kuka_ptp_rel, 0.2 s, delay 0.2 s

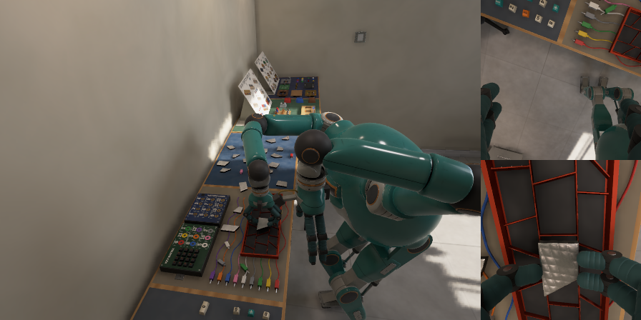R joints 129 29 -83 91 103 -84 -75, 438 90 33, -3 0 -100, -96 27 3, 32, tips 0 -26 129, 12 23 131, -12 23 131. L joints 51 135 0 104 -44 99 -66, 368 379 265, 0 0 -100, 0 -100 0, 126, tips 0 75 145, 12 -74 147, -12 -74 147. Torso joints 350. Base. Camera 535 865 786, -4 -85 -52, -99 9 -8

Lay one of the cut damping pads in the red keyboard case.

R: GRIP(17.7)
L: PTP_REL {A1 -0.08, A2 0.04, A3 0.07, A4 -0.01, A5 0.03, A6 -0.02, A7 0.01}
